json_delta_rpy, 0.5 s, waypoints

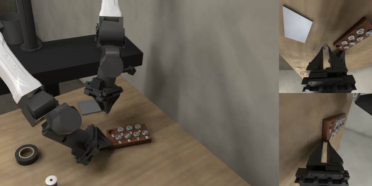R 563 94 822, 35 74 -57, 11 57 81, 12. L 455 132 864, 18 -31 -93, 87 50 0, 18. Camera 1079 -138 1444, -68 42 -60, 47 88 8

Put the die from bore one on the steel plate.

{"right": {"position": {"x": -0.1, "y": -0.1, "z": 0.0}, "grip": 0.16}, "left": {"position": {"x": -87.0, "y": 11.3, "z": -16.2}, "rotation": {"roll": 0.1, "pitch": 0.1, "yaw": -0.3}, "grip": 0.18}}
